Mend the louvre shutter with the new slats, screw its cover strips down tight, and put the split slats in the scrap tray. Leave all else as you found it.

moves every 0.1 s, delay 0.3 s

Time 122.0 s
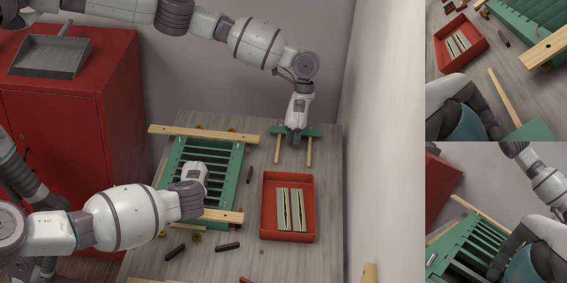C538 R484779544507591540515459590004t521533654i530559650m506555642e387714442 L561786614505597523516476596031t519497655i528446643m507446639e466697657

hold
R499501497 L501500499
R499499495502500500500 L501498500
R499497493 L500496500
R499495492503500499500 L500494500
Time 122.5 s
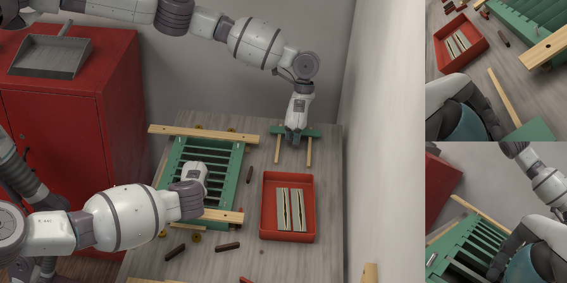C538 R484779544507591540515459590004t521533654i530559650m506555642e387714442 L561786614505597523516476596031t519496655i529446643m507445639e466697657

R499493490503501499500 L500493499
R498492489503501500500 L500492499
R498491489 L500490500
R498490489502500500500m501498498 L500489501e501491507
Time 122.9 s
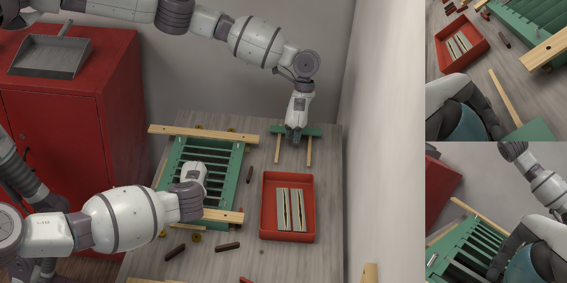C538 R484777542508590543515457589005t522532654i530559650m506555641e385714441 L561784614505597523516476596030t519496655i529445643m507445639e466696659

R498487488m501497497 L500488501
R498485487m501497498 L500487499
R498482489m500500501e496488492 L500486499
R498482492m500501501e497488492 L500485500
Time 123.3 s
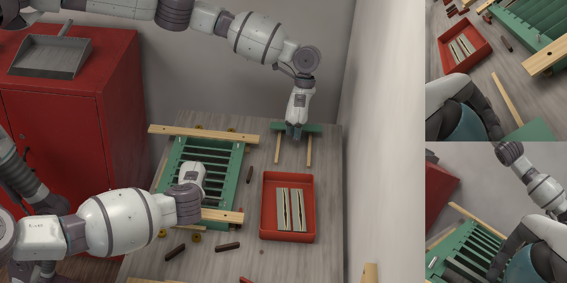C538 R483773538508589545515455588003t522533654i530559650m507553640e382713439 L561779614505597523516476596030t519496655i529445643m507445639e467693661

R500483496e499490494 L500484500
R500487499m500501501 L500486500
R500492499 L500491500
L500496500
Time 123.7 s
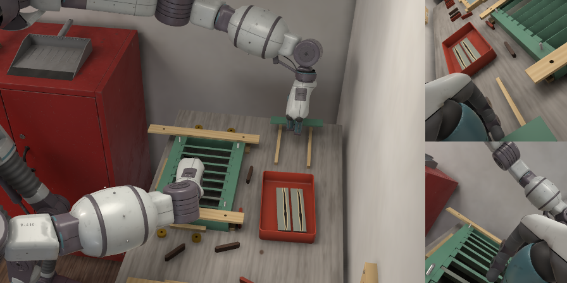C538 R483766534508589545515454588003t522533654i530559650m507553640e381709436 L561773614505597523516476596030t519496655i529445643m507445639e467691664

hold
hold
hold
R502500491 L495493495498500500500
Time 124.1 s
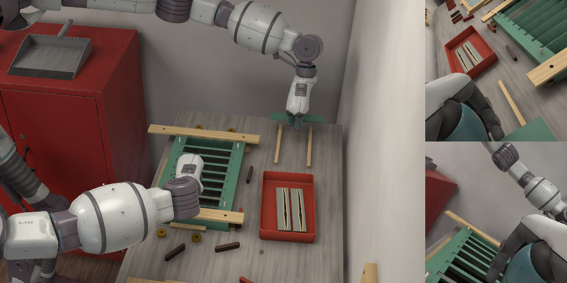C538 R483764534508589545515454588003t522533654i530559650m507554641e381708435 L561771614505597523516476596030t519496655i529445643m507445639e467690665

R504500480 L488486488496500500500
R507500465499500500500 L477485477493500501500
R507501456498500500500e495492495 L466491466490500502500e490503527
R510501446498500501500e496490494 L458497459488500503500e488508529
R511500443498500501500e498491495 L455497455486500503500e487511527
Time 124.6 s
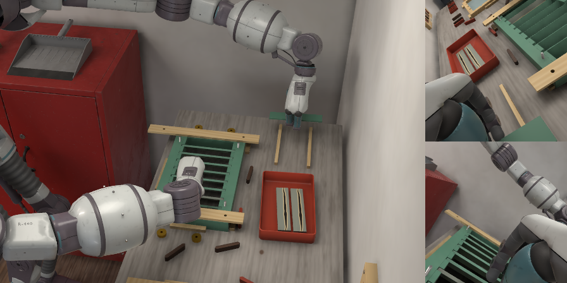C538 R484763529508589545515454588003t522533654i530559650m507554641e380708435 L559767611505598520516480597030t519496655i529445643m507445639e465689671

R511502445498500501500e500494497 L453498454485500503500e487516523
R510500451e501494499 L453495453485501503500e487517519
R507500462498500500500 L453495454485501503500e488518515
R504501474 L453497454485501503500e488520512
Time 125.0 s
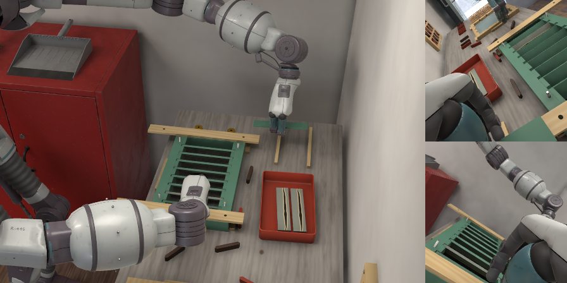C538 R488764507508590543515457589003t522533654i530559650m507554641e378705433 L542766593502600504517496599030t519496655i529445643m507445639e460693682

R503501487 L454497454485500503500e489520510
L454497453485500503500e489521506
L453498453485500503500e489524503
R500499500 L453497454485501503500e489525500
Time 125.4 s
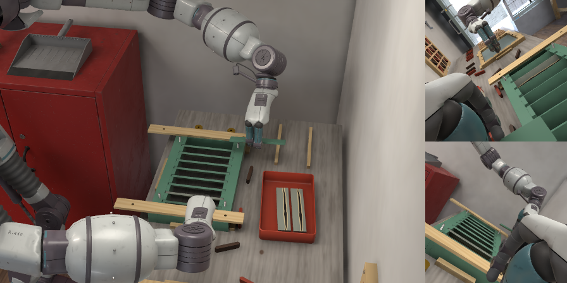C538 R490764493508591542515458589003t522533654i530559650m507554641e379703432 L523763573499599484518516597030t519496655i529445643m507445639e456699687

L453498453485501503500e490527497
L453498453485500503500e490529494
L455498454485500503500e489530492
L458498457486500502500e488530490
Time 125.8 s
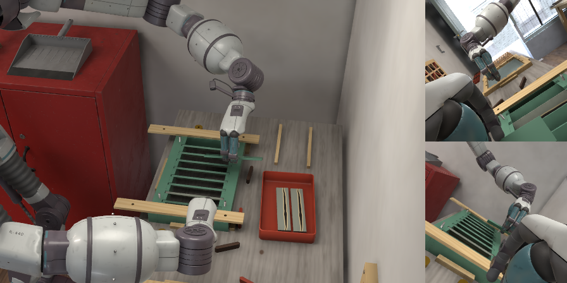C538 R491764493508591541515458589003t522533654i530559650m507554641e379703433 L504762554496594465517535592030t519496655i529445643m507445639e452708687

L464505467488500502500e487530490
L473512478491500502500
L486519493494500501500
L494521501
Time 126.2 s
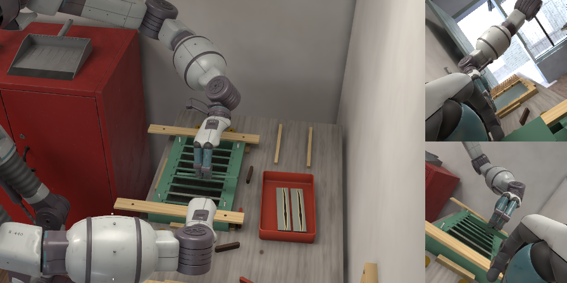C538 R491764492508591541515458590003t522533654i530559650m507554641e379703433 L486761535493585448516552584030t519496655i529445643m507445639e448720683

L499515505
hold
Lt501494501i500503499
Li500503498
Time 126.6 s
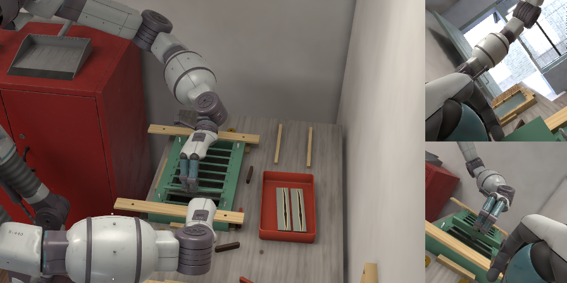C538 R490764493508591541515458590003t522533654i530559650m507554641e379703433 L481767532492581442516558580030t519495655i529445643m507445639e443727683

L500502499
R503499503499502501500 L501505500500501500500
R509498507497506502500 L501509501500504501500
R517496513494512504500 L501512501500504501500t500496500i500503499
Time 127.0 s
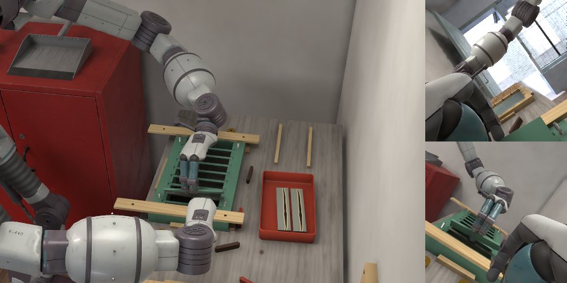C538 R490764493508591541515458590003t522533654i530559650m507554641e379703433 L481768532492582443516558580031t519496655i529445643m507445639e443727683

R525495519491517505500 L500515500
R531494524490522506500 L499516500i500503499
R535493527490525506500e517475500 L497515500m500503498
R536494527490527506500e522470502 L497513499e495509500
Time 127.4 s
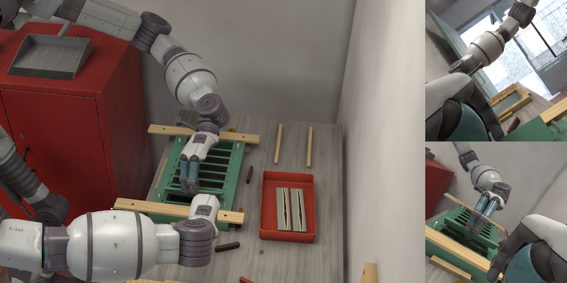C538 R495763496508593535527464589003t522533654i530559650m507554641e381700433 L481768533490582444518557580030t519494655i529443644m507444640e444727681

R536494526491526504500e526467506 L498510497497500503500t501498500
R534495525493525503500e529467510
R532497523495524502500 L499511496498501504500t501498501
R530498523495524502500e529477516 L499511496498501504500
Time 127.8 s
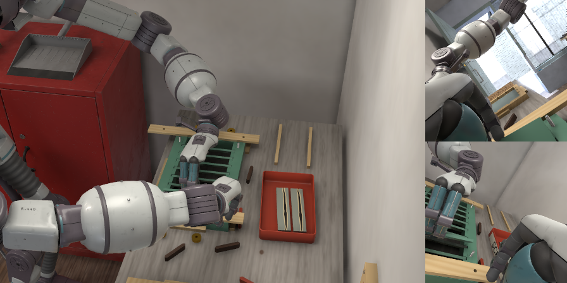C538 R508761506508598518559481578003t522533654i530559650m507554641e391690434 L480770534490583445518556581031t517495654i529444644m507445639e444727682

R530500522496524501500e527492519 L499512495t502497501
R532502522497524500500e525509522 L499513494t501498501
R533504522497525500500e525520525 L499514494t501498500
R535504524498527499500 L499515495497502502500
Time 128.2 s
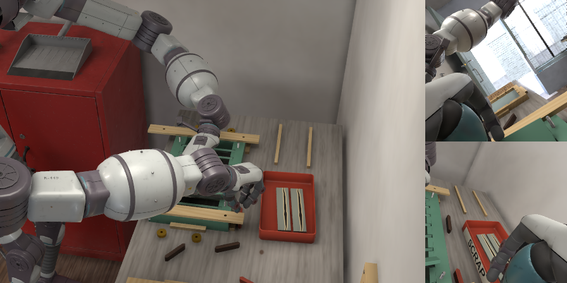C538 R520760516508599508582489556003t522533654i530559650m507554641e402681441 L481770534487583446517556581031t517496654i529445643m507445639e444726681

R536505524498528498500 L500515497
R536506524499528496500 Lm500502498
R531511520499525496500 Li500502499
R523519516499520496500e519520533 Lt500499500
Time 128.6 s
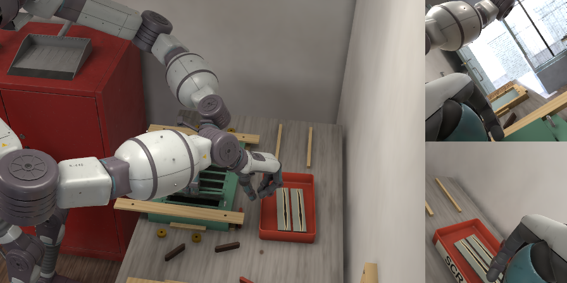C538 R533761525509600503597491524003t522533654i530559650m507554641e413689453 L481771534487584447517555582031t517496654i529445643m507445639e445727681

R515528509499513497500e512518526 Li500502499m500503498
R509534503500507498500e506518517 Li500502499
R504534499
R501526499 Li500502499
